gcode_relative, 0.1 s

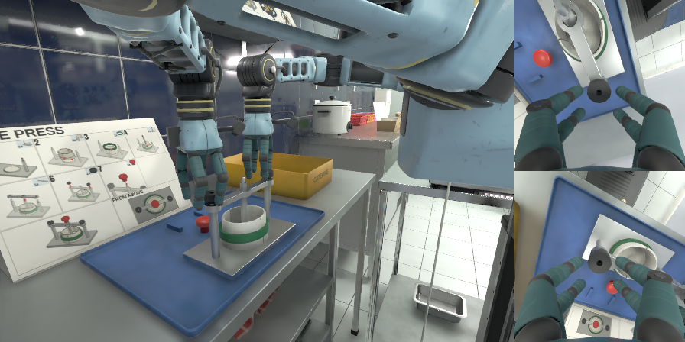R 415 11 150, 0 0 -100, -36 93 0, 42, tips 19 -29 131, 19 29 131, -19 29 131, -19 -28 131. L 419 205 149, 0 0 -100, -89 45 0, 44, tips 18 30 131, 19 -30 131, -19 -29 131, -19 29 131. Base. Camera 102 542 310, 50 -83 -25, -86 -51 -2

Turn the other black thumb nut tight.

T1 G91 G1 X-2.7 Y2.1 Z-0.1 A0.1 B0.3 C12.8 S42.5
T2 G91 G1 X-3.4 Y-0.7 Z-0.1 A0.0 B0.0 C12.5 S43.5
